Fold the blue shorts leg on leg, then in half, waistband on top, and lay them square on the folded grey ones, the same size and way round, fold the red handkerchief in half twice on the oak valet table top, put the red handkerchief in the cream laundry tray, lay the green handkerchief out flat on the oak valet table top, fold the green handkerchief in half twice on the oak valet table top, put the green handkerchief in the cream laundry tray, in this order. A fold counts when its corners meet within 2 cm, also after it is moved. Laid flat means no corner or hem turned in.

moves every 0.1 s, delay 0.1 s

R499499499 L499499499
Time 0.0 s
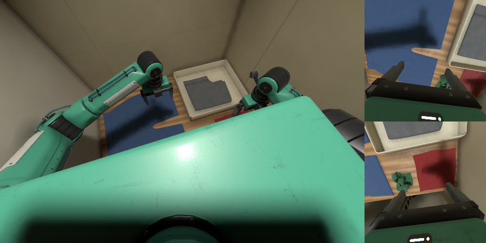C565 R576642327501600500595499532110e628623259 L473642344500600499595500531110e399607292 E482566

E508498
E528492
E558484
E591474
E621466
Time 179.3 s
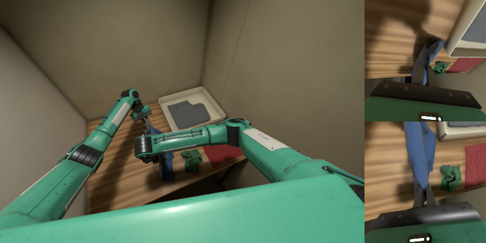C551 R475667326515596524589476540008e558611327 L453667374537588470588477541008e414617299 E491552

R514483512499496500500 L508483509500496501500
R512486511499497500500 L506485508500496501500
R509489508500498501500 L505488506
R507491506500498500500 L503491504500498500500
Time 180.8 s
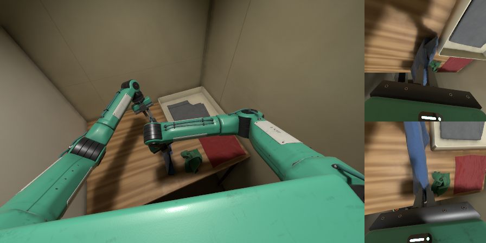C551 R482657335514596525585476548008e567602332 L456657380540587473584476548008e416612303 E491552

R510475521503492496500 L498475514503492496500e496488507
R511475524503491496500 L498475515503491496500
R513476525503491496500 L499476515503491496500
R514478525503491496500 L500477515504491495500
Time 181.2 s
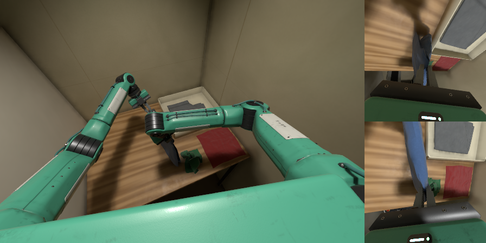C551 R486647344516594530577469556007e570593336 L455648387548586481576469557008e414609305 E491552

R514480526504490496500 L500478515504490496500
R512480527504489496500 L497480514503489497500
R509482528502489497500 L493482513503488498500
R505484529501488499500e511480505 L488484511502488499500
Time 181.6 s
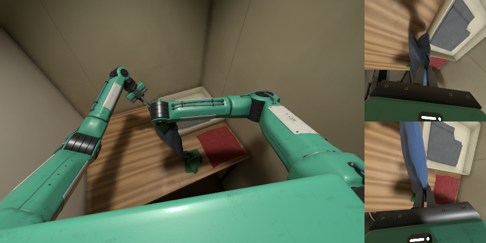C551 R490640354516592537567463564007e574587338 L454640392554584491567463564008e413608305 E491552

R501487527500487500500e510482504 L485487509500487500500
R500488527499487500500 L484489508499487500500
R499490526498487501500 L484491506498487501500
R498491526497487501500 L485491505498487502500
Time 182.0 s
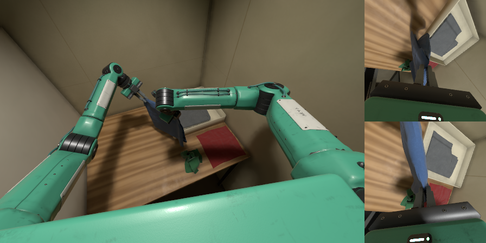C551 R491635368509592539552463577007e579579340 L448635398555583503552463577008e409607304 E491552

R498492525497487501500 L486492505498487502500
R497493525497487501500 L486493504497487502500
R496494525497488501500 L486494503497487501500
R496494526497488500500 L486494504497487501500
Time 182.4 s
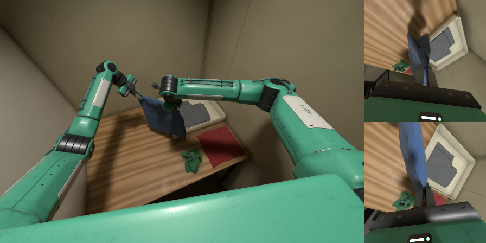C551 R490632379500594535537467587007e580576340 L442632400552585509538468587008e407607304 E491552

R495495526497487500500 L487495503497487501500
R494495525497487500500e491493503 L487495503498487501500
R494496525498487500500e487493504 L488496503498487501500
R493496526498487500500 L488496502498487501500
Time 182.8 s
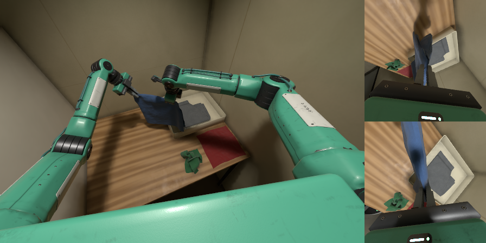C551 R487630390494595530521472594007e577573341 L436631402548586516520471594008e405607303 E491552

R493496526498487500500 L488496502498487501500
R492496526498487499500 L489496502498486501500
R491496526498487499500 L490496502498486500500
R491496526498488499500 L490496502498487500500
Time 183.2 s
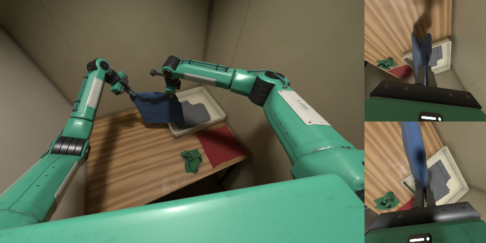C551 R484630401490596526504474597007e572572342 L432630403544587521504475597005e404608302 E491552

R490497525498488499500 L490497501498487500500
R489497525498487499500 L491497501498487501500
R490497522499488499500 L492498501498488501500
R491497519499490499500 L494498501498490500500
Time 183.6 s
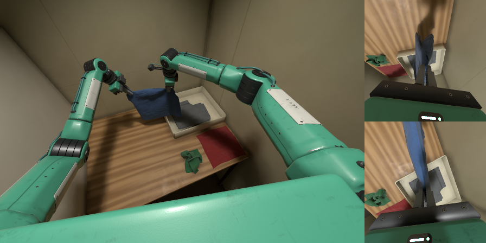C551 R480629412487597520486478597007e561570343 L428629404540588526486478596005e404609301 E491552

R494498514499492499500 L496498499498492500500
R496498510500494499500 L497498499499494500500
R499499505
R501499500
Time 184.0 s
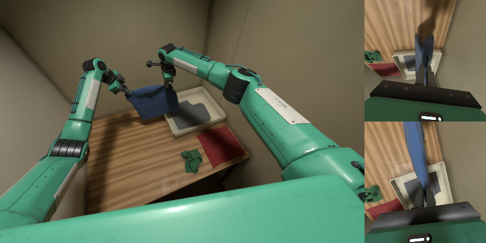C551 R476628419485597517474480594007e550569342 L426629405536589529474480594005e404609300 E491552

R502499498
hold
hold
B503501498
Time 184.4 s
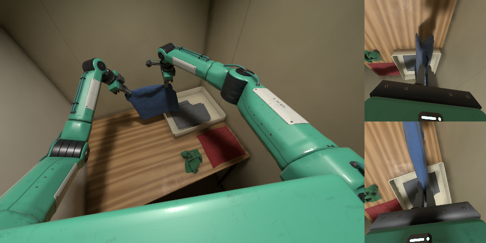C551 R476628420485597517473479594007e549569342 L425629405536588529473480594005e404609300 E491552

B512503491
B523505482
B533507475
B537508472
